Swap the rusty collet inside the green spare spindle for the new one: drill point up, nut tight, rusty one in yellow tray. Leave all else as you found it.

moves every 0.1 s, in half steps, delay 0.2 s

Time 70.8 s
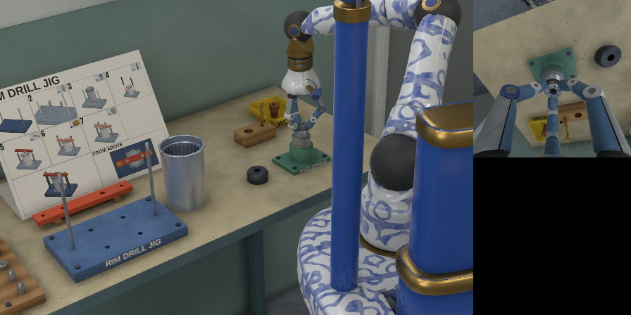C530 R528720671501600500402501518023t500482646i517511646m483511646e596639631

Rt500499500i501500500m499500500
R500498500t500499500i501501500m499501500
R500480500t500498500i502501500m498501500
R498458502504500501500t500501500i499499500m502498499
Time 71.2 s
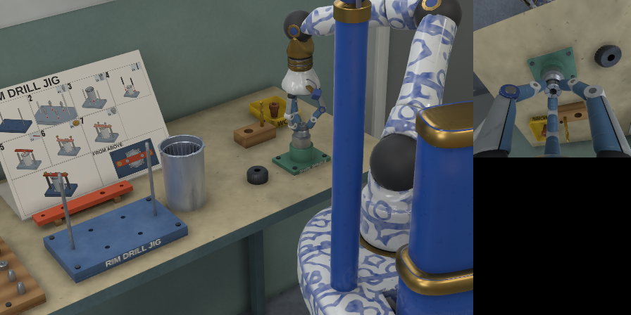C530 R528720671501600500402501518026t500480646i518511646m482512647e596639631

R489452514519500509500t500505498i494496497m507495497
R479462531534500518500t500508497i490493495m511493495e518476466
R467478549541500519500t500500501i500499501m500499501e512484478
R457490566539500519500t500499501i501500501m499500501
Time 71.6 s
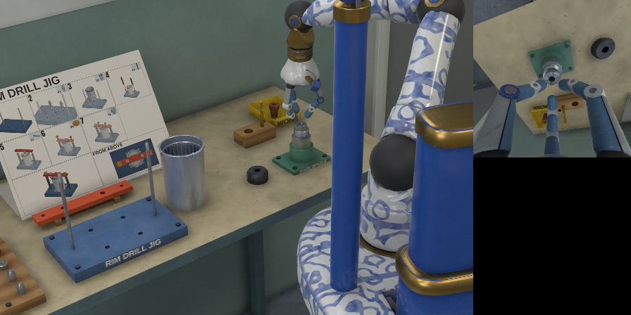C530 R526711675495599513402493518016t500484645i514508644m487508644e598634626

R444498582524500512500t500495502i505503503m495503503
R440504591507500505500
R440510593487500496500m498501501e420562580
R445514584472500487500e394582588
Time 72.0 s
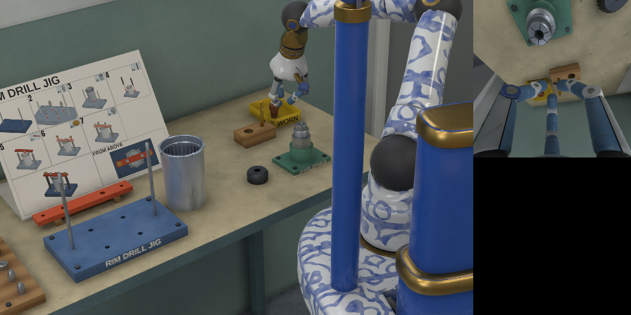C530 R515710692487595530403482516020t500481646i516509646m485509646e591637631

R455522565462500484500
R463530549460498483500
R480544525474498487500
R493558507
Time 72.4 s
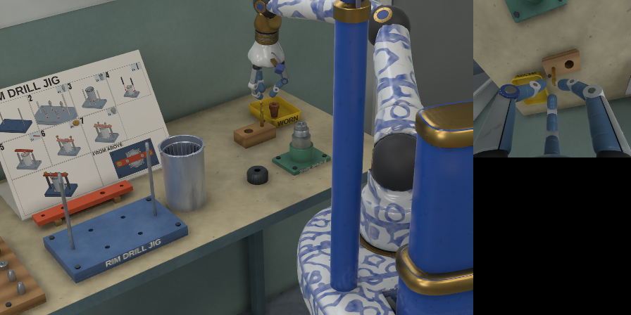C530 R506715706497600504402496518022t500481646i517510646m484509646e566655647

R500552498
R500536500
R500518500
hold
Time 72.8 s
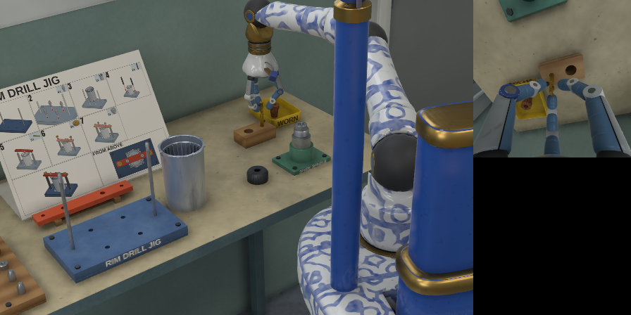C530 R505725707500600500402500518022t500481646i517510646m484509646e562660649

hold
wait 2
R500502500
R500504502t500502500i498499500m502499500
R500504502500502500500t500505500i496498500m504498500
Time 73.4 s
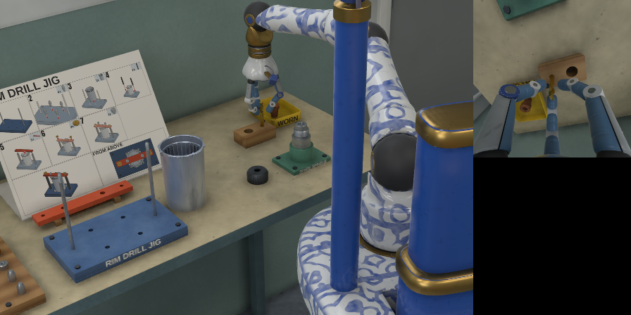C530 R505726707500600500402500518022t500481646i517510646m484509646e563661649

hold
Rt500505500i496498500m504498500
Rt500505500i496498500m504498500
Ri496498500m504498500
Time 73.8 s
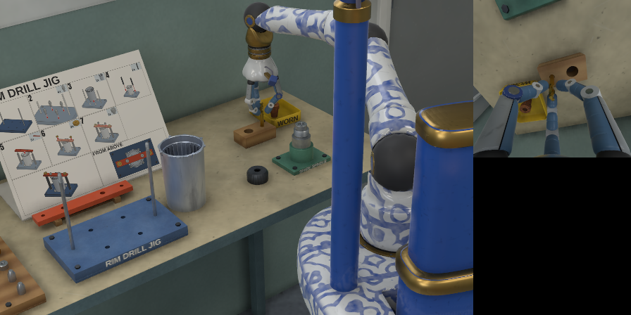C530 R505727707500600500402500519014t500486646i513508646m487507646e563661649

Rt500505500i496498500m504497500
Rt500505500i496497500m504497500
Rt500504498i495497497m506496497
Rt500511493i485491490m516491489
R500498500t500519487i476486481m524486480
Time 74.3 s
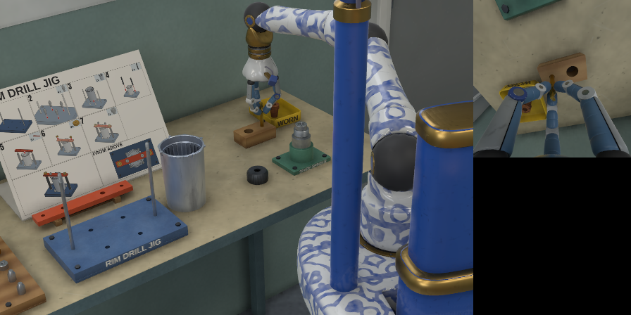C530 R505726707500600500402500519006t500490647i510506647m490506648e563661649

R502488500t500520487i475486481m525486480
R500476498m524486481
R500460498
R503448496502500500500e504480490
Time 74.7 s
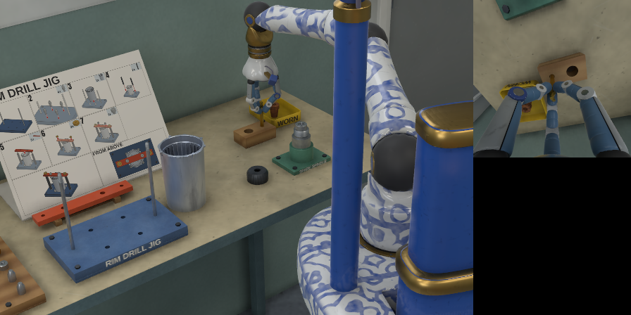C530 R505725707500600500402500519003t500491646i509505646m492505646e562660649

R513448482519500507500e561450478
R526452464536500514500e613418454
R540448440541500519500e630402428
R547446423536500516500e617404408
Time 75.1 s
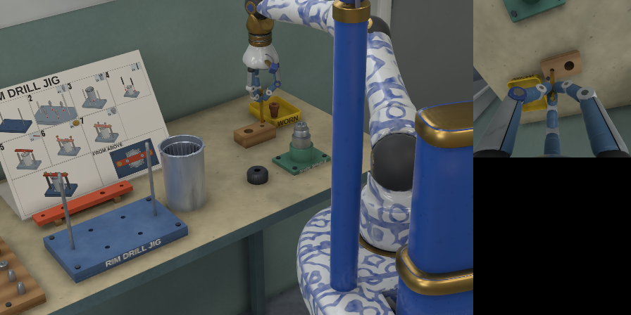C530 R506715705496599510402495518003t500491646i509505646m492505646e574649644

R553446414521500510500e593420404
R557444412e569440412
R554448418485498495500e546466441
R549454423468498487500e521486471
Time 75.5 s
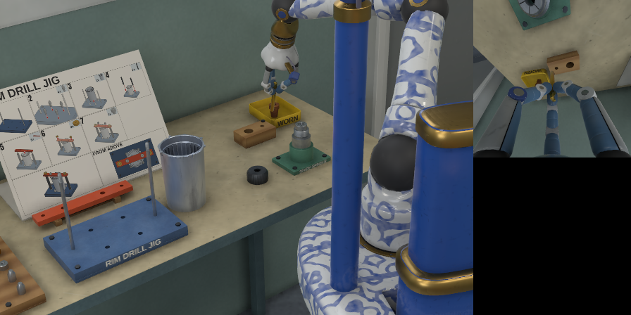C530 R516703689487594532403481515003t500491646i509505646m492505646e595631624

R541470438456500483500e495502505
R530486454453500480500e479514529
R516504474466500486500
R506518491
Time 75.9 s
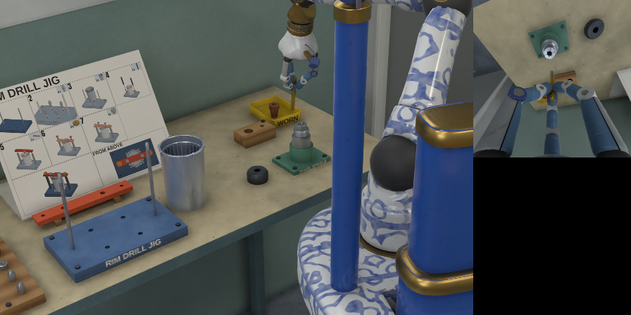C530 R527694674495599511402493518003t500491646i509505646m492505646e596630622

R503516496
hold
hold
hold
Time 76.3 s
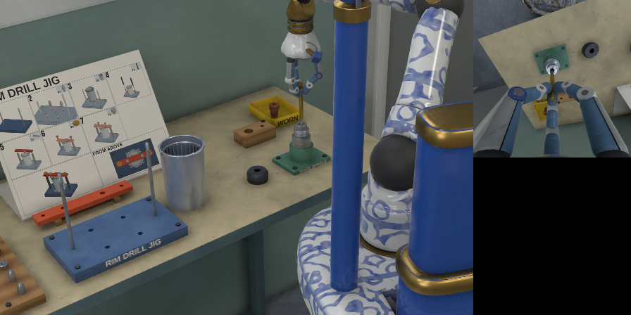C530 R528697672500600500402500518003t500491646i509505646m492505646e595632625

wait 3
R500506502
R500514502500500502500
R500518502
R500520502
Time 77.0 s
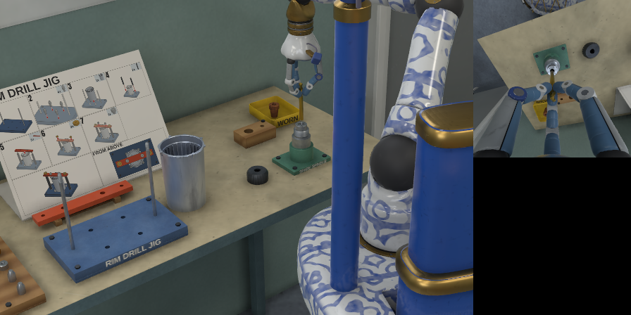C530 R528699672499600500402499518003t500491646i509505646m492505646e595632625

R500532500
R500546500
R500552500
R500548500e508520515
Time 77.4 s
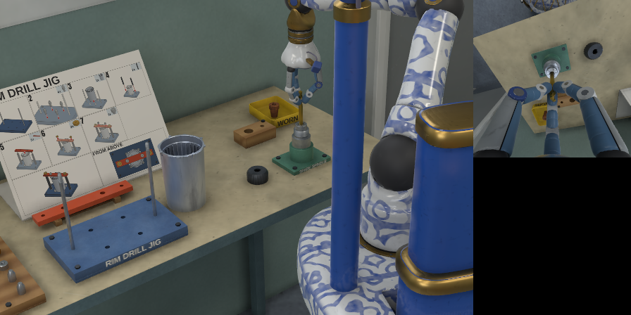C530 R528706672499600500402499518003t500491646i509505646m492505646e596634627

R500536500
R502526500
R500512500
hold
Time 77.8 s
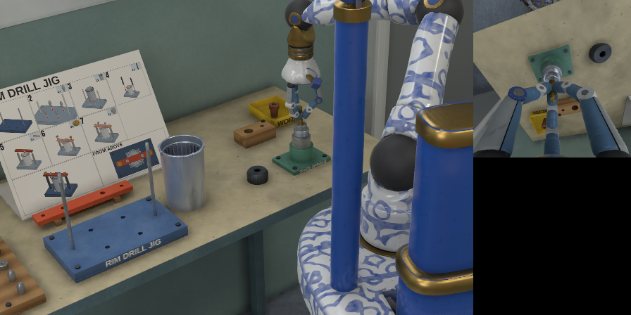C530 R528714672499600500402499518003t500491646i509505646m492505646e596637629

hold
Rt500514492i481489487m518489487
R500500500t500505497i493496496m507496496
Rt500499500i501500500m499500500
R500498500t500499500i501501500m499501500
R500486500t500499500i501501500m499501500
R500472500t500498500i501501500m499501500
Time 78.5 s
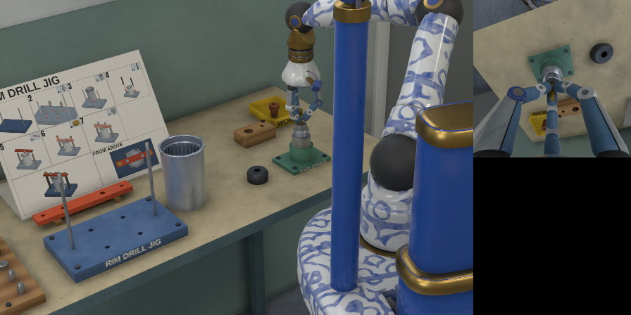C530 R528715672499600500402499518006t500489646i510506646m491505646e596637629

R500452500t500495500i505503500m495503500
R498438498502496500500t500488500i510506500m490506500
R488440488515468507500t500484500i514508500m486508500e516482474
R475452478531440511500t500481500i516509500m483509500e536488467
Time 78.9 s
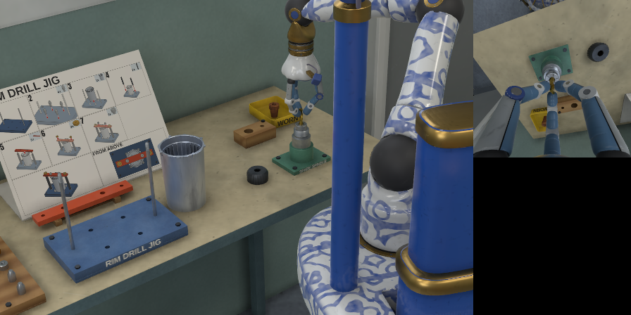C530 R528707672499600500402499518013t500485646i513507646m488507646e596634626

R459478465539428509500t500482500i516509500m483509500e536492469
R443508454540428505500
R428538445527424496500
R422560442511424486500
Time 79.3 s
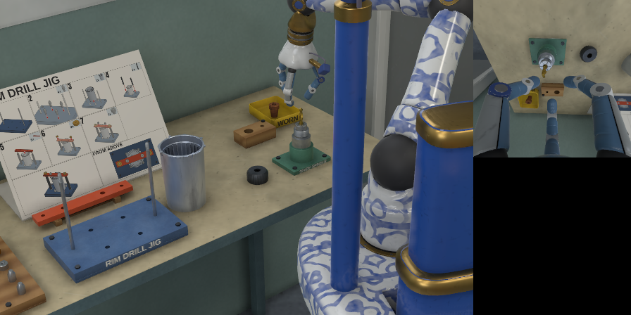C530 R521699667489597521404494474055t500464646i530517646m470517647e602632620

R425578451492426476500e429536573
R438586459476432472500e414558589
R456598472472434473500e421578586
R468604483473436477500e433584574
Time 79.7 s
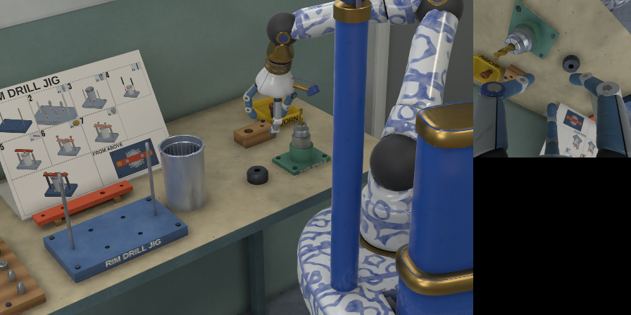C530 R505713655489598517432505427064t500460646i535520646m465520646e588639634

R485578491484460487500e460558544
R497546495e487528518
R502518498e501508504
hold
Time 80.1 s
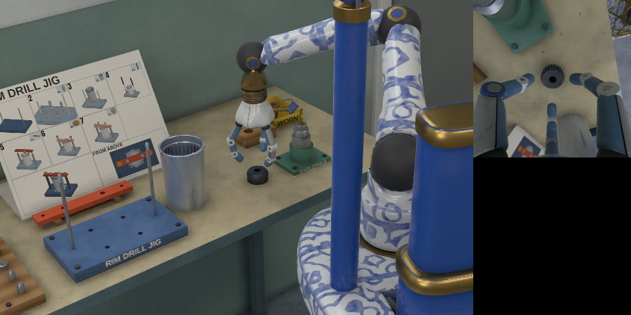C530 R500732651501600500463500407064t500460646i535520646m465520646e579651645

hold
hold
hold
R500518500
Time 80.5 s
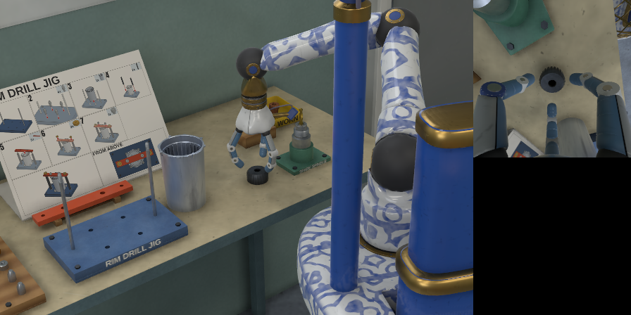C530 R500734651500600500463500407064t500460646i535520646m465520646e579652645

R500536500
R500538500
R500530500t500502500i498499500m502499500
R500518500t500505500i496498500m504498500
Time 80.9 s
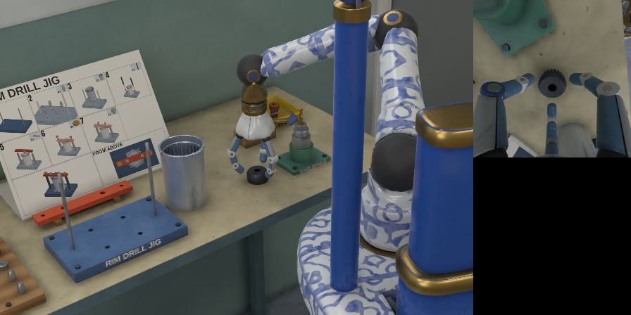C530 R500739651500600500463500407064t500460646i535520646m465520646e578654646

hold
Rt500505500i496498500m504498500
Rt500504500i496498500m504498500
Rt500504500i496498500m504498500
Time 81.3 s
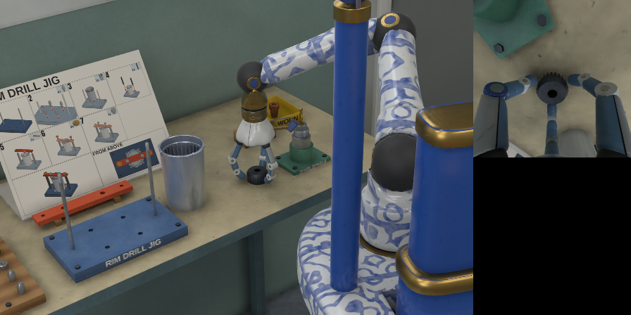C530 R500742651500600500463500407056t500465646i531518646m469518646e577655646

Rt500504500i496498500m504498500
Rt500504500i496498500m504498500
Rt500500501i499500500m501500500
Rt500506498i492495497m508495497
Rt500513495i484490493m516490493
Rt500518493i478487490m522487490
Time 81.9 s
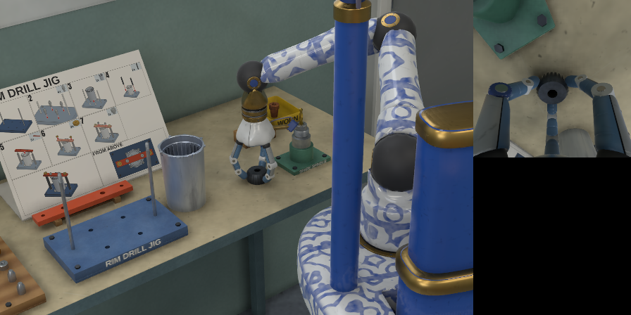C530 R500742651500600500463500407044t500470646i526515646m474515646e577655646

hold
R500496500
R500480500
R502456500502496502500e512484490
R512422504513474506500e538466476
R526396513527448511500e565454460
R543388523536438512500e588454448
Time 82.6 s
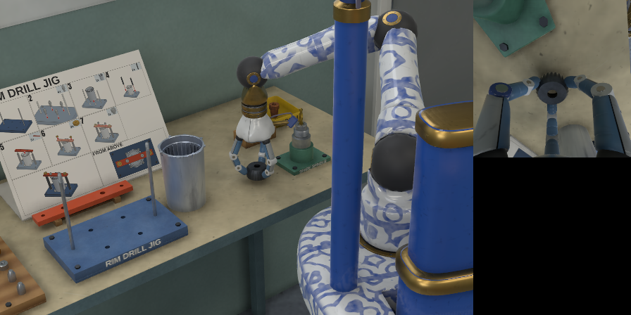C530 R500735652499600502466501406044t500470646i526515646m474515646e581651644

R555396534537438508500e600472446
R568406544529436499500
R574414553514434488500
R572430557495434479500
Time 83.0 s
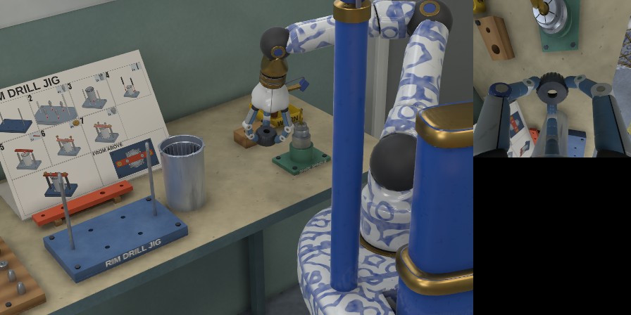C530 R509712658486596524509525404044t500470646i526515646m474515646e601644633

R564450551481432470500
R550480543471430469500e473534538
R534508530470434473500e462538546
R515524517481458483500
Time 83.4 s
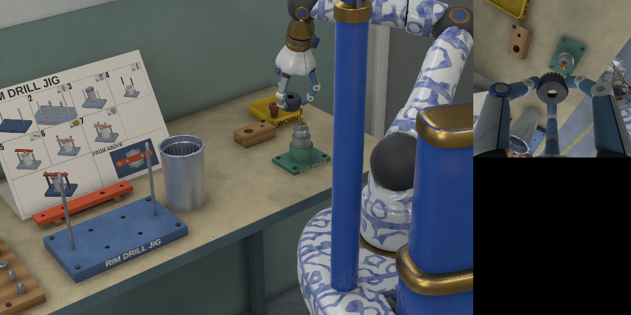C530 R524699669491599513558515420044t500470646i526515646m474515646e604650635

R504526503
R500516498498498498500
hold
hold
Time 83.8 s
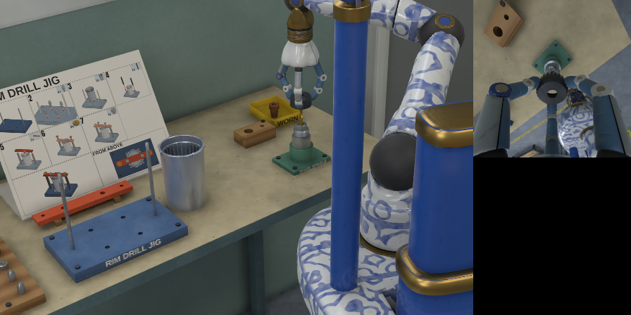C530 R528703671500600500577500436044t500470646i526515646m474515646e601654639

hold
R500520500
R500542500
R502552500
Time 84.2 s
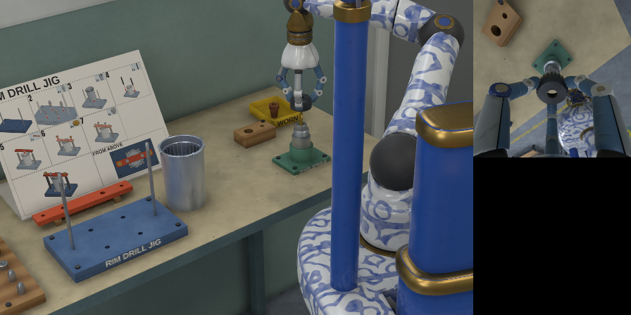C530 R528704671500600500577500436044t500470646i526515646m474515646e601655639

R500548500
R500536500
R500524500e505518505
R500512498
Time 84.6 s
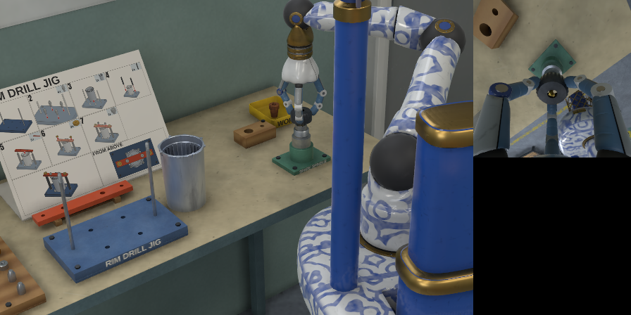C530 R528715671500600500577500436044t500470646i526515646m474515646e603659641

hold
R500498500
hold
hold
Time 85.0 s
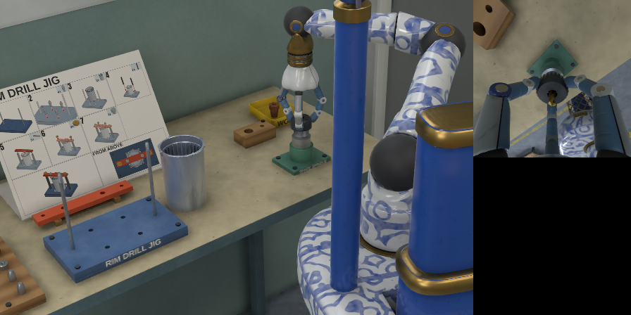C530 R528717671500600500577500436044t500470646i526515646m474515646e603660641

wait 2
R500502500
R500506500
R500508500
R500506500
R500504500
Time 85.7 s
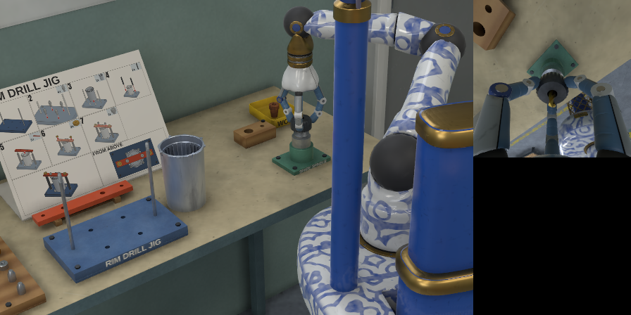C530 R528718671500600500577500436044t500470646i526515646m474515646e603661641

R500502500
R500502500
R500502500500506500500
R500502500500536500500
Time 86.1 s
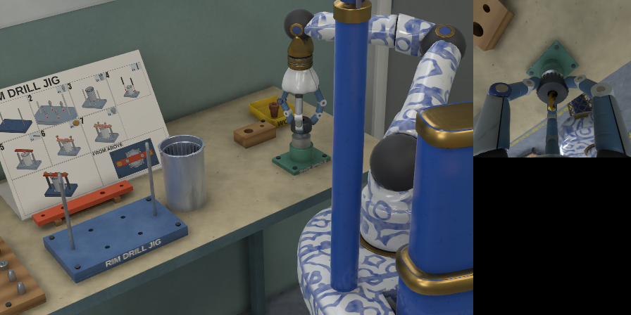C530 R528719671500600500577500436044t500471646i526516646m474515646e603661641

R500502500500570500500e497482493
R500502500500594500500
R500502502500608500500e494470489
R500502502500614500500
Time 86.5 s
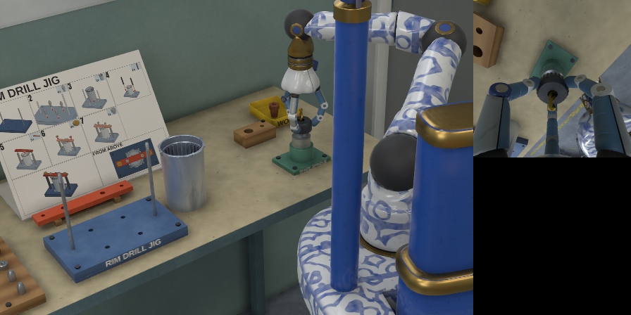C530 R528719671500600500542500409044t500471646i527515646m474516646e603657640

R500502502500614500500e488464486
R500502502500614498500
R500502502500616500500e487464484
R500502502502616500500
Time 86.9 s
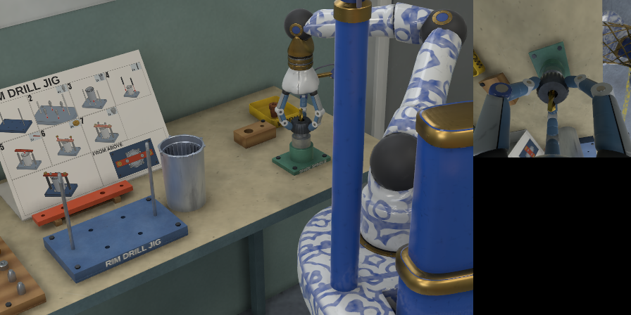C530 R528719672500600500460500408044t500471646i527515646m474516646e601649636

R500502502500614500500e483464481
R500502502500616500500
R500502502502614500500e479464478
R500502502502614500500i478490491m518487491
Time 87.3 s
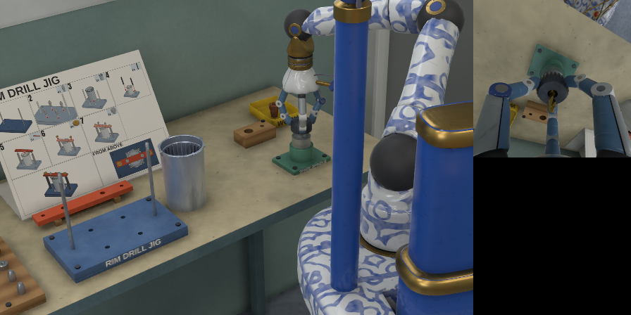C530 R528719672500600500404500471044t500470646i528515646m475516646e597641632

R500502502500616500500
R500502502500616500500e473464477
R500502502502614500500
R500502502502614500500e469468477
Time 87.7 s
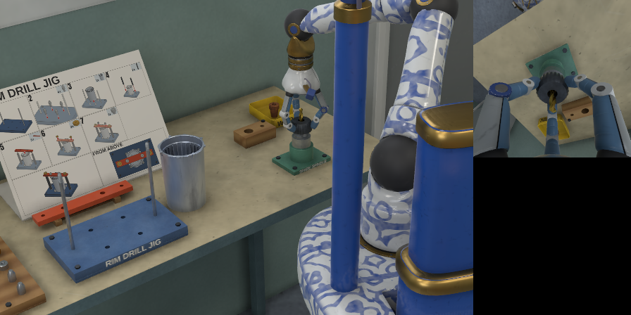C530 R528719672500600500415500553044t500470646i527515646m474515646e592633627

R500502502502614500500
R502502502500614500500
R500502502500614498500e467476480
R500502502502614498500
